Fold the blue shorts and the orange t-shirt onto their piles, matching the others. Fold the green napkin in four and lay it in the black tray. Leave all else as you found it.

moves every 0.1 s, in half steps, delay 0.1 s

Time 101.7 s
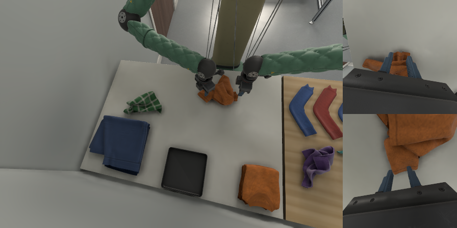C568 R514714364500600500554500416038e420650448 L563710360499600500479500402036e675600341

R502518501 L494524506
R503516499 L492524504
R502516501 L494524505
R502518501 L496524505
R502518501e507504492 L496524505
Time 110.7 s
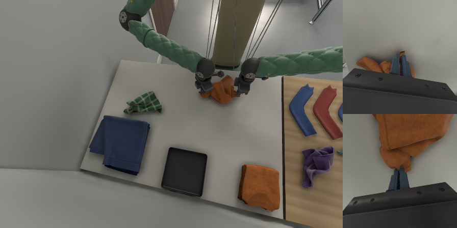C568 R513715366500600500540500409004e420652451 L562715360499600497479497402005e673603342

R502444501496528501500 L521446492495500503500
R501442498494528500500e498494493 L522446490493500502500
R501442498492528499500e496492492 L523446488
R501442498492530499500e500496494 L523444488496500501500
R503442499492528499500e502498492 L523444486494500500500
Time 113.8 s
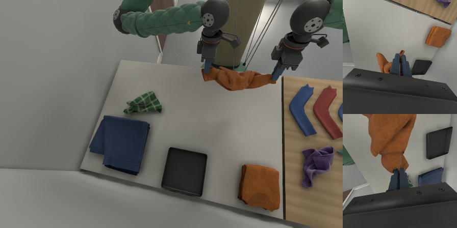C568 R513647353494597475480474406004e420640434 L575647340494597475480474406005e700561348

L499498504
hold
hold
hold
hold
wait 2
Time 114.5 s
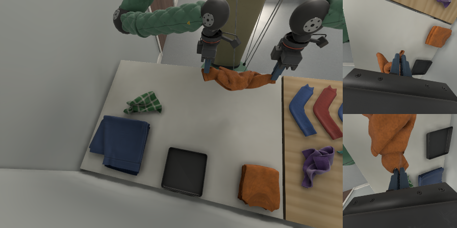C568 R513648353494597475480474406004e420640434 L575647340494597475480474406005e699561348

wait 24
R499496502500500500513
R501498503
hold
hold
hold
hold
R501498503500500500517
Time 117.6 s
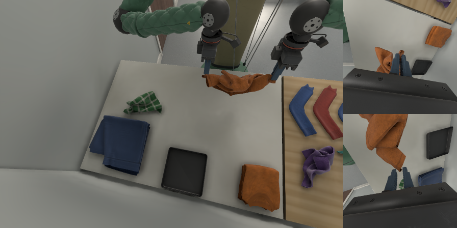C568 R513648353494597475480474405017e420640434 L575647340494597475480474406005e699561348

hold
R502498501500500500516
R502498501
R501498503
R498498506500498500500
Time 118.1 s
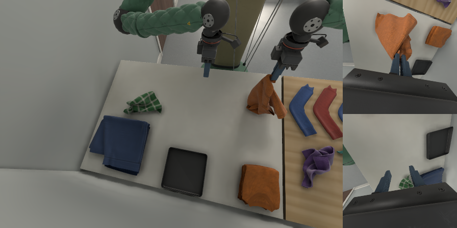C568 R513648353494597475480475405050e420640434 L575647340494597475480474406005e699561348

R491498510499492502500
R481496513499486504500 L499492504
R474496517501482504500 L497488503e487492496
R466494521503478505500 L492482504503500499500
R460496525502474507500 L488476505507500498500
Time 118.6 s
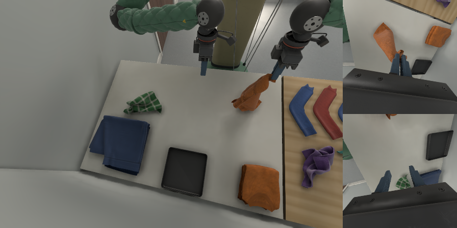C568 R509648356494597475491474404050e416638438 L574646340494597475480474406005e699560348

R460496525501470509500 L485472508509500499500
R460498525501470509500 L483468507507500498500
R461498523501468509500 L481466507507500498500
R462500526502468507500 L479464506509500499500
R465506525502470507500 L482466505509500499500
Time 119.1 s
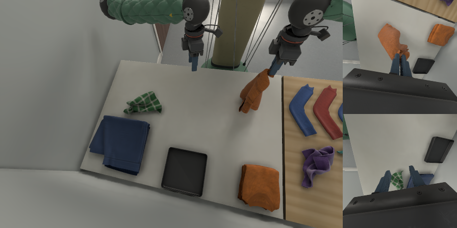C568 R498648362494597475520476405050e406629449 L570639341496598482479482404005e695556346

R466510523501470509500e471468537 L482466505509500499500
R468516521501468509500 L481468507509500499500
R468520521501470509500 L481468507509500499500
R467526523502470507500 L482468505509500499500e471484491
R470528522502470507500 L482468505509500499500e471486491
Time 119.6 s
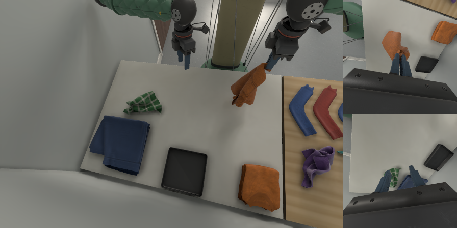C568 R488653368494597475547480414050e398621462 L564631342498600491479490403005e690552344

R470532522501468509500 L479468506509500499500
R472536521501470509500 L479470506508500501500
R476534517502474507500 L480472504506502500500
R502498501500500500500 L508504502498500499500
hold
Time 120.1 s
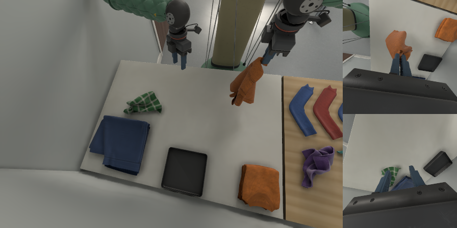C568 R484657371494597474561483422050e395617470 L558624343499600497478497402005e684549343

hold
hold
hold
L504498501
hold
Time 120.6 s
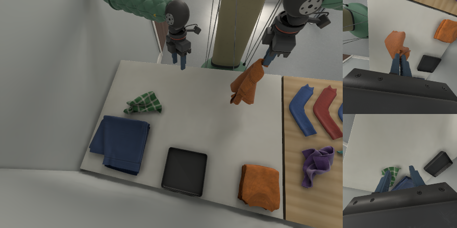C568 R483658371495597475561483423050e394617470 L560626343499600495479495402005e685549343

hold
hold
hold
hold
hold
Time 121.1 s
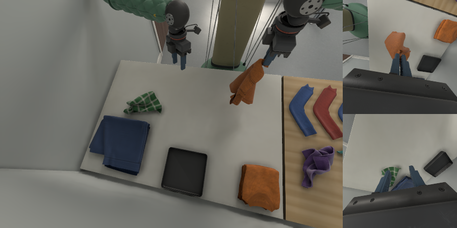C568 R483658371495597475561483423050e394617470 L561626343499600495479495402005e685550343

hold
hold
hold
hold
hold
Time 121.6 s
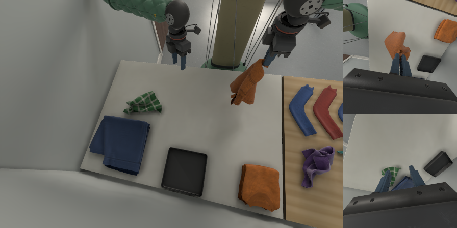C568 R484658371495597475561483423050e394617470 L561626343499600495479495402005e686550343

hold
hold
hold
hold
hold
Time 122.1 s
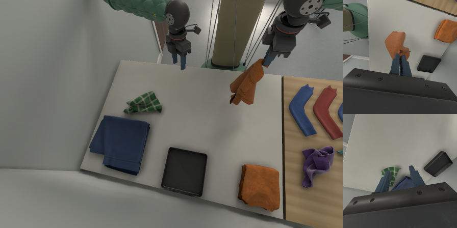C568 R484658371495597475561483423050e394617470 L561626343499600495479495402005e686550343

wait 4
R502498501 L501498503
R504500493 L497498503
R507504485502500501497 L491498503
R510512474504500499500 L482498505
R510518463507502498500 L475500505502500501500
R508524454507502498496 L468500507
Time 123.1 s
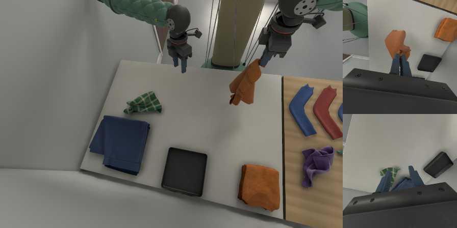C568 R484660366495597477561485422047e396619467 L557626343499600495479495402005e683550342

R507526452507502498493 L463500509502500501500e452500485
R504530453509502499500 L461500511
R498532453509504499500 L459498510
R495534456507504498500 L461500511502500501500
R492534458507502498500 L461500511
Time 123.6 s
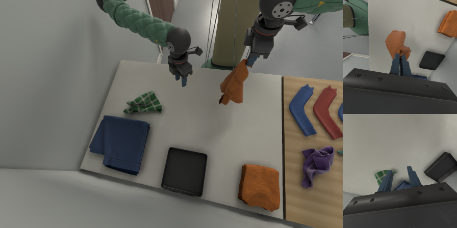C568 R484669353497599485558490419040e402626456 L547627345499600497479497402005e672549339

R488536458506502500500 L462500507502500501500
R488538458507502498500 L462500509
R485540462509502499500 L462500509
R482540463509502499500e521514467 L460500508502500501500e449506490
R479540466507504498500e520512471 L462500509
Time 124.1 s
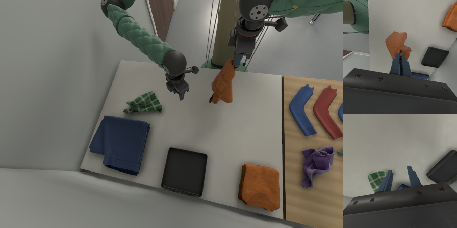C568 R480680342498600493557495418040e407631449 L536628347499600498479498402005e661551336

R477542467507504498500e521516475 L463500509
R477540472506502500500e521516475 L466498508502500501500
R478534476506502500500 L470498507
R484524484 L479498506
R490516491503500499500 L488498505
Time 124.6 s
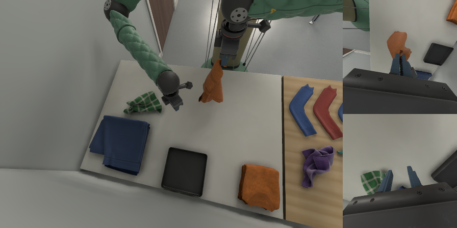C568 R474691334500600499554500416040e410634445 L526629349499600500479500402005e651551335

R495506496 L497498503
hold
hold
hold
L501498503501500498500
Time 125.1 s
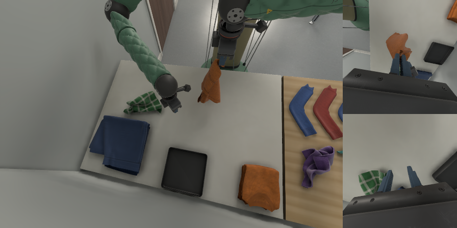C568 R473693333500600500555500416040e411634444 L525629349499600500479500402005e649551335

hold
L501496503
R504496501
hold
hold
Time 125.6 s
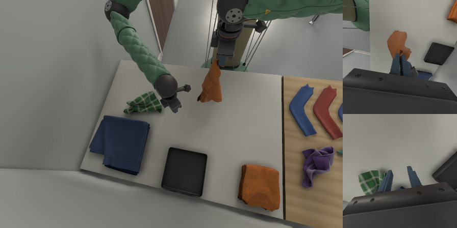C568 R473693333500600500555500416040e411634444 L524629349500600500479500402005e648551335

hold
hold
hold
hold
hold
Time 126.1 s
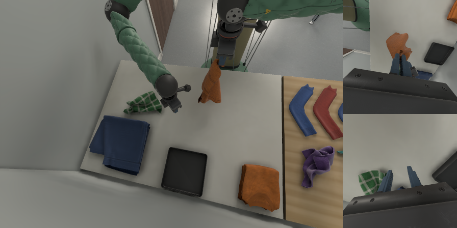C568 R473693333500600500555500416040e411634444 L524629349500600500479500402005e648551335

hold
hold
hold
L503504503
L504512501
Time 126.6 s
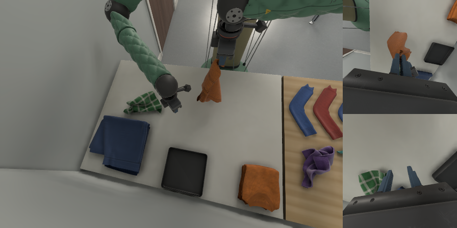C568 R473693333500600500555500416040e411634444 L525629349500600500479500402005e648551335

L506520502
L506524502
L508530501
L513534500
L521536500
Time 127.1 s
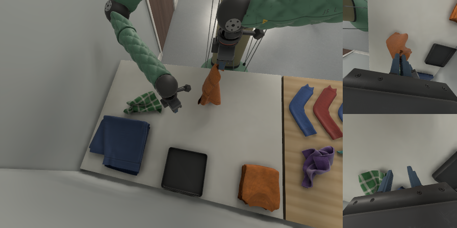C568 R473693333500600500555500416040e411634444 L526636348500600500479500402005e648555334

L528534498e515526499
L542534494e529522501
L554534494e543522503
L563534495e549528505
L565534493e548524507
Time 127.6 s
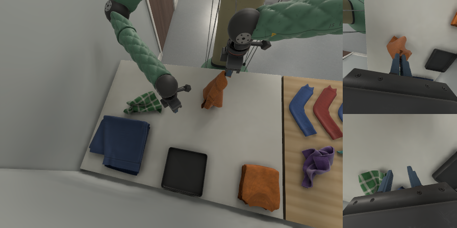C568 R473693333500600500555500416040e411634444 L535646347500600500479500402005e656560335

L561536492
L557538493
L554538494
L552538494
L554540494e537526510
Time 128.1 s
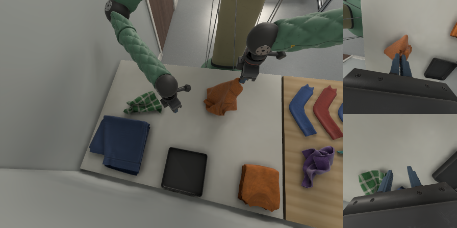C568 R473693333500600500555500416040e411635444 L550657344500600500479500402005e670565337

L554540494e539520510
L554540494
L554540496
L554540494
L552540494
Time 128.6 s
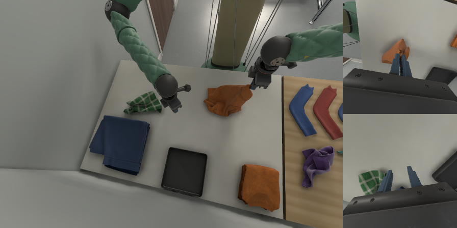C568 R473693333500600500555500416040e411634444 L564668342500600500479500402005e682570340

L552540494
L552542494e531522514
L552540494e531518514
L552540494e533518515
L554544496e532528517
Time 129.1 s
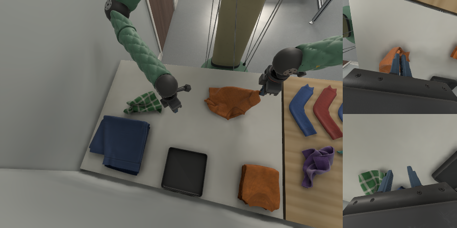C568 R473693333500600500555500416040e411634444 L578680340500600500479500402005e693575344

L551538493e531522516
L552544494e527520515
L551542493
L548540494
L550542495
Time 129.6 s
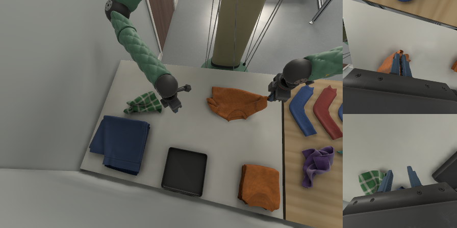C568 R473693333500600500555500416040e411634444 L591691337500600500479500402005e702580350

L545540496
L541536496
L537532495
L532528498
L528522498e503508503
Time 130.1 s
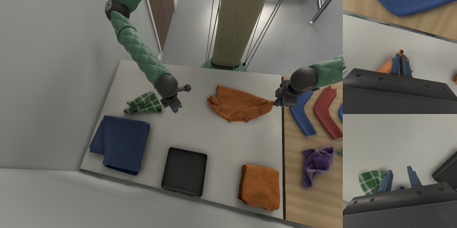C568 R473692333500600500555500416040e411634444 L601701336500600500479500402005e710585354

L523518499
L517512499
L511508499
hold
hold
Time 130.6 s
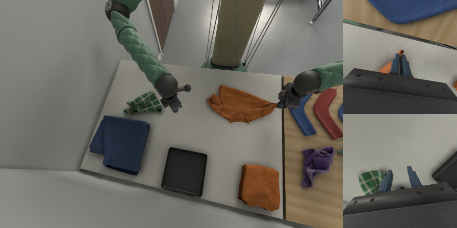C568 R473692333500600500555500416040e411634444 L606706335500600500479500402005e713586356

L501498503
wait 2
R504496501500498500500 L501504503
R508496502500494500500 L503512503
R512498502500488500500 L505524504
R516498501500486500500 L505530504
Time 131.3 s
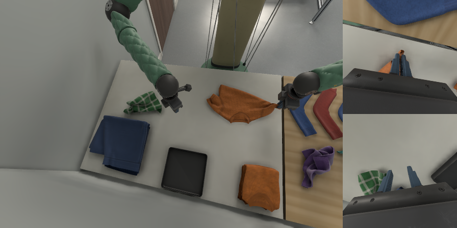C568 R474692333500600500557500418040e411634444 L607708335500600500479500402005e712587356

R520498502500482500500 L506532502
R522498503500478500500 L506530502
R527498502500474500500 L505532504e483518493
R529498503498472499497 L505530504e483518493
R533500502498468499500 L506524502e485514493
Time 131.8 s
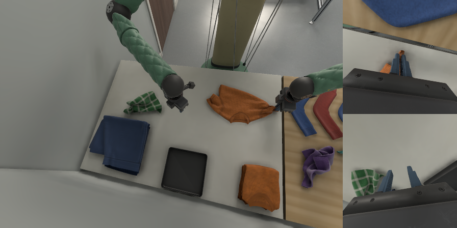C568 R480693333500600500572500431040e413635441 L608717335500600500479500402005e711592356

R537502503500466500500 L505518504500500500510
R539502502500464500500 L501508503500500500507
R537502503500462500500 L501502503500500500519
R537502503500462500500
R537502503500464500497 L499496502500502500524
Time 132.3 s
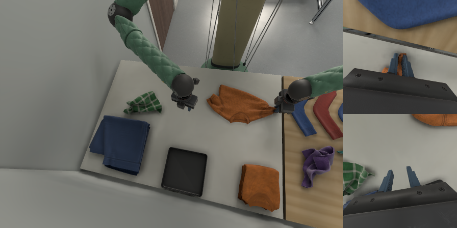C568 R489694333500600500591500458037e415635437 L608721335500600500479500402020e710594356

R537504503500464500500e518500470
R537506503500462500500e518500470
R537504503500462500500e518500470 L501494503
R539504504500462500500 L499488502
R537504503500462500500 L499480502
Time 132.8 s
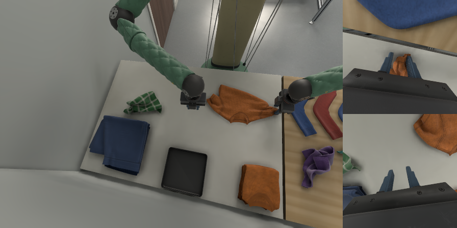C568 R499696333500600500600500491034e418635431 L608721335500600500478500402036e710593356

R537506503500462500500 L499474502
R535504503498462499500 L499470502
R534506505498464499500 L499468502
R534506505500462500500 L497466501
R535508503500462500500 L496468499
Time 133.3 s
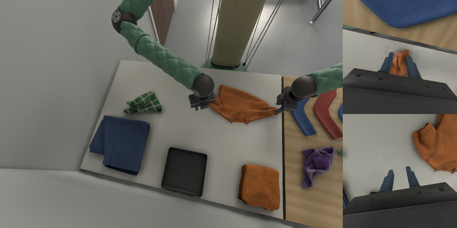C568 R509698334500600500597500525034e421635427 L608714335500600500478500402036e712590357

R535510503500464500500 L496478499
R534510505500464500500 L494486498
R534510505500462500500 L488490498e481494486
R534512505500462500500 L481492494
R532512504500462500500e521498473 L475494492
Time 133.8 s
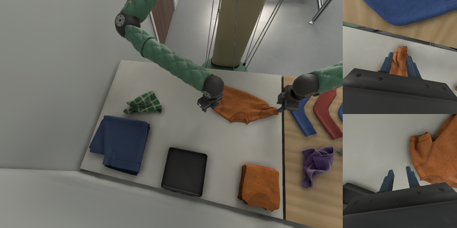C568 R518701334500600500582500557034e426636421 L606710334500600500478500402036e712588356

R532512504500462500500 L471494491500498500497
R532514504500462500500 L468494490
R532516506501464498500 L463494490
R532514504501464498500 L463494490
R530514505500464500500 L463496490
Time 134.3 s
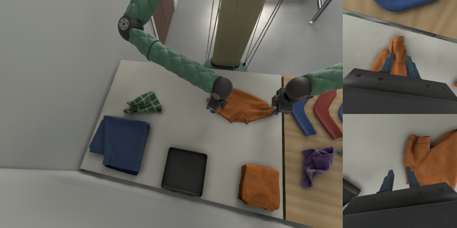C568 R527706334500600501558499581034e430636416 L598709331500600500479500402033e705588352

R528514505498466499500 L466496493
R526514504498470499500 L467496498
R523512505500474500500 L471500499
R520508504500476500500 L477506501
R516508503500480500500 L480510502
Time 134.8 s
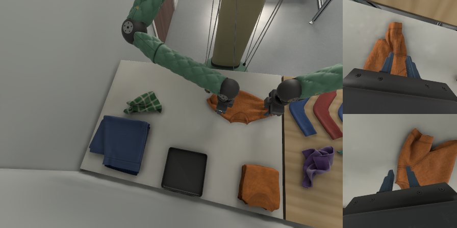C568 R534710335500600500533500595034e434636412 L590709329500600500479500402033e698590348

R513506504500484500500 L484510503
R510504503500488500500 L489508503
R508502502500492500500 L492504504
R503500503500496500500 L495500503
Le485500493
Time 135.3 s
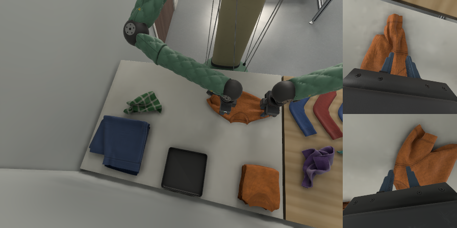C568 R537712335500600500521500598034e437637409 L587712329500600500479500402033e694592347

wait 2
R499498502
hold
R499498502
R497498503
hold
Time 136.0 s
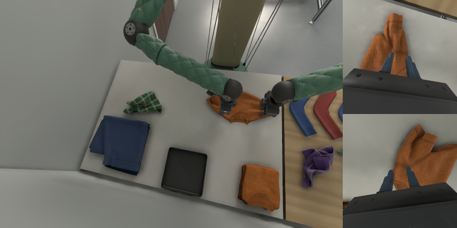C568 R537712335500600500521500598034e437637409 L587712329500600500479500402033e694591347

hold
hold
R499502502 L499504502
R501508503 L497510501
R503516503 L497516503
R503520503e513506494 L495518503
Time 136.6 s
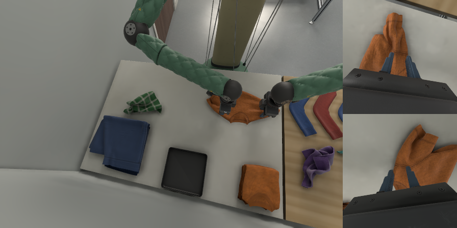C568 R537714335500600500521500598034e437637410 L586714329500600500479500402033e693592347

R503522505 L496520501
R503522503 L496522501
R503524505 L496522501
R503520503 L496520501
R503516503 L496516501498502499497
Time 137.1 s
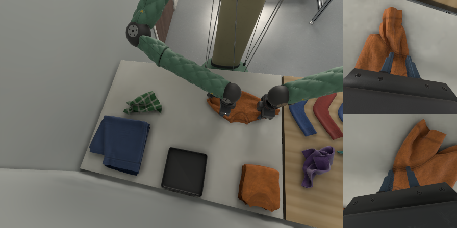C568 R538720335500600501521500598034e439639410 L586720329500600501479500402033e691596346

R503510503498500499497 L497512503
R501504503498500499496 L499506502500500500500
R499502502500500500508 L499506502
hold
R497502501500500500497 L499506502498500499496
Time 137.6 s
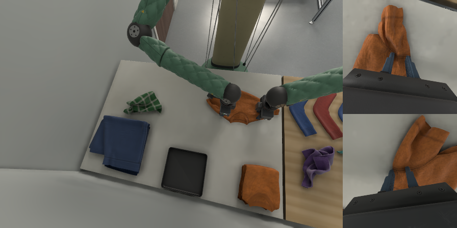C568 R538722336500600500521500598031e440640410 L585722329500600501479501402030e690598346

hold
hold
hold
R499502502500500500494 L501506503500500500495
hold
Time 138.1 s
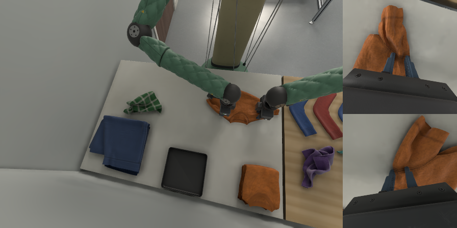C568 R538722336500600500521500598022e439640410 L585722329500600500478500402022e690598346

hold
R499502502500500500496 L499506502498500499495
hold
L501506503
R499502504500500500494 L501506503498498499494
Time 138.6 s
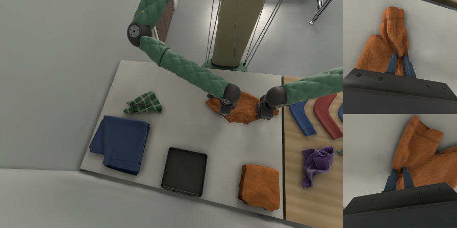C568 R538722336500600500521500598018e440640410 L585722329500600500478500402018e690598346

hold
R499502504499500502497 L501506503500500500496
hold
hold
R497502501500500500497 L501506503498500499497
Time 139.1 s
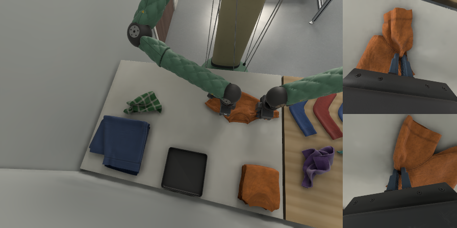C568 R538722336500600500521500598010e440640410 L585722329499600501479501402009e690598346

R497502501500500500497
L501506503498500499503
L502506501498500499495
hold
L501506503
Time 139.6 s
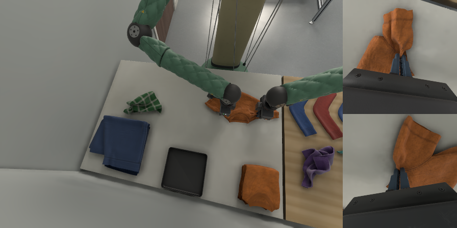C568 R538722336500600500521500598005e440640410 L585722329499600500478500402004e690598346

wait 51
R499496504 L501498503
R500488506 L501490503
R499476508 L501478503e493492496
R499464508 L499464504e495482494
R500454513 L498452508e499478496
R500446515 L499446508e503476497
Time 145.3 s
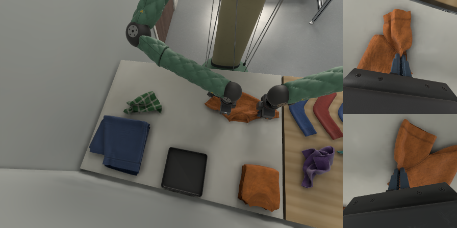C568 R538718336500600500521500598005e438639410 L585718329499600500479499402004e691595346

R499440516 L499440508
R498436518 L499434510
R498432520 L496430511
R497432522 L496430513
R495430523e485472495 L496432518e503468497
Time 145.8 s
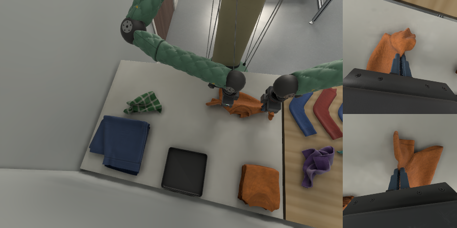C568 R538703341500600500521500598005e434634410 L585702331499600499479499402004e695587347

R494430525e485470495 L495430522e502466494
R493430527 L492430527e501472498
R491432529 L490432530e501472498
R490432530 L492432533
R490432530 L493432534
